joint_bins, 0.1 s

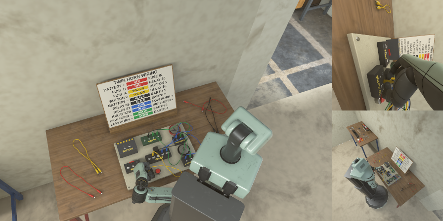R joints -123 -3 108 -59 -104 25, 75 361 52, 66 -24 -71, 38 92 5, 2, tips 21 40 129, 24 70 133, 8 54 76, -13 52 67. Torso joints 690. Base. Camera -411 11 1574, 49 26 -83, 51 -86 3

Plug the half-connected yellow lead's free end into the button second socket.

127 129 133 129 125 126 26 128 128 128 128 128 128 128 127 130 128 127 130 128 128 128 128
